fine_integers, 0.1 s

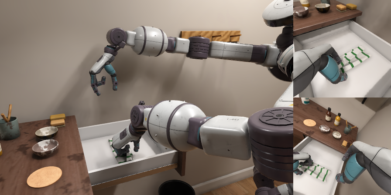R 906 281 1008, -20 -8 -98, 72 66 -20, 38, tips 21 18 153, 21 98 155, 9 54 93. L 745 371 765, -1 -51 -86, -85 -45 27, 20, tips 21 -30 153, 22 -86 155, 9 -55 93. Camera 362 1091 1275, 36 -88 -31, -92 -38 -1
90576,28132,100819,-12125,-27183,2307,3796,2107,1785,15314,2120,9830,15469,878,5413,9251,74540,37147,76539,23141,-12902,3472,2027,2143,-2983,15324,2250,-8618,15500,887,-5483,9296

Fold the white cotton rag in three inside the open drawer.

90623,28132,100789,-12130,-27176,2311,3753,2106,1780,15314,2117,9741,15498,876,5454,9220,76595,35285,76462,22763,-12821,4126,2002,2161,-3044,15366,2247,-8614,15509,884,-5481,9302
